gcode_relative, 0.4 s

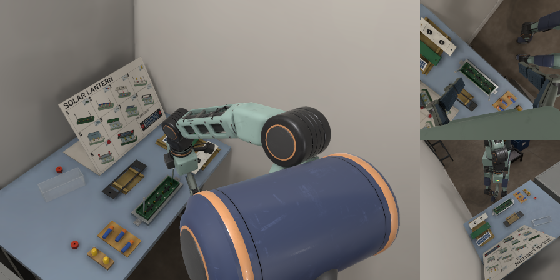R 438 128 192, 6 -17 -98, -97 -25 -2, 138. Base. Camera -174 301 1025, 67 -25 -70, -20 -97 15

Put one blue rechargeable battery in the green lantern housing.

G91 G1 X-5.4 Y16.3 Z-3.9 A-1.5 B0.3 C0.8 S138.0
